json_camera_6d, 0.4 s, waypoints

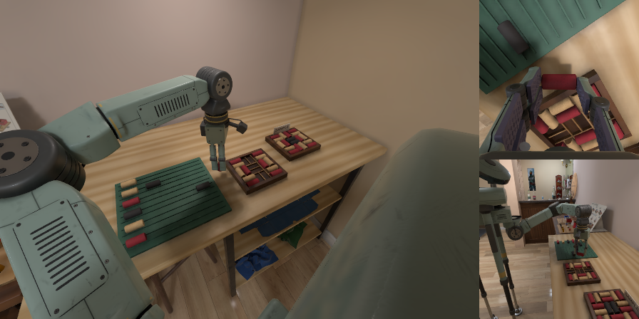R -64 2 609, 0 77 64, 8 -64 76, 43. Base. Camera 475, 0 -76 -65
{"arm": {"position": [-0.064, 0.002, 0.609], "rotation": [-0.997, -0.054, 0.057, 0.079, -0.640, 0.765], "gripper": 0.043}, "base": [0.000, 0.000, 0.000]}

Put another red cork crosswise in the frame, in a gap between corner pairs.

{"arm": {"position": [0.018, -0.034, 0.657], "rotation": [-0.929, 0.241, -0.281, -0.371, -0.599, 0.710], "gripper": 0.039}, "base": [0.000, 0.000, 0.000]}
